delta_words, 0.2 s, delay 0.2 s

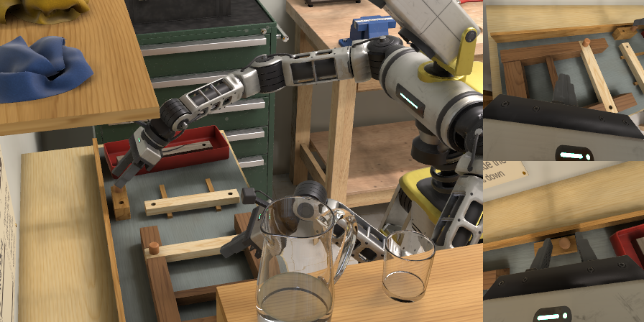R -295 958 1487, -67 73 -17, -25 0 97, 46. L -26 906 1139, -73 67 15, 20 0 98, 0. Base. Camera 1910, 0 52 85, 100 0 0

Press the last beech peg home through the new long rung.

R left 3 down 21 near 1 tipaway 0 close 6 L right 0 B500500500
